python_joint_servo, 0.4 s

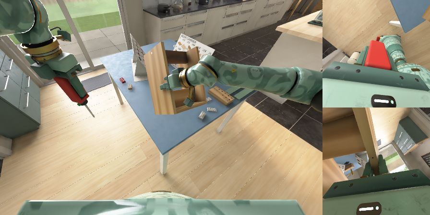R joints 84 36 -90 108 -134 51 42, 516 -16 367, 47 58 -67, -54 79 30, 15. L joints 117 59 -102 113 142 -114 75, 404 280 445, 0 0 -100, -28 -96 -1, 42. Torso joints 459. Base. Head 0 50. Camera 110 0 712, 64 0 -77, 0 -100 0
right.servo_j([1.474, 0.629, -1.567, 1.893, -2.346, 0.898, 0.740])
right.gripper.move(0.015)
left.servo_j([2.035, 1.025, -1.778, 1.979, 2.478, -1.992, 1.310])
left.gripper.move(0.042)
torso.move(0.459)
base.move(0.000, 0.000, 0.000)
head.move(-0.001, 0.874)

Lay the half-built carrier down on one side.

right.servo_j([1.595, 0.605, -1.698, 1.885, -2.251, 0.969, 0.447])
right.gripper.move(0.000)
left.servo_j([2.037, 1.028, -1.778, 1.982, 2.479, -1.993, 1.312])
left.gripper.move(0.032)
torso.move(0.460)
